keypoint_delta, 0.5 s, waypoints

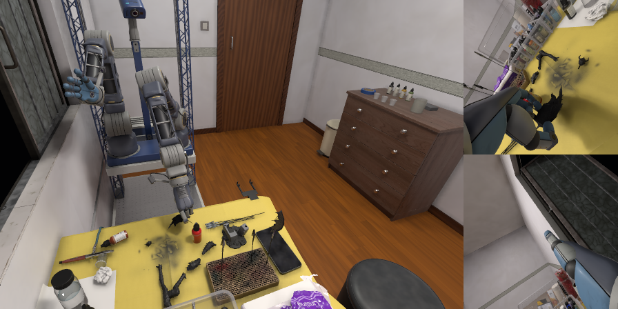R -347 215 671, 90 -13 -41, -43 -38 -82, 24, tips 47 87 62, 22 118 84, 4 129 86, -15 122 81. L -138 635 604, 5 100 2, -43 0 90, 18, tips 14 -18 91, 14 -60 92, 5 -37 55, -8 -36 48. Camera 1393, 2 52 85, 100 -4 0

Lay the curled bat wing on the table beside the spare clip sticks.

R501500500501502503498498496t500500500i500502497m500500500r500499500 L609499554506501487493501514t500498499i501505499m500500499r500500499
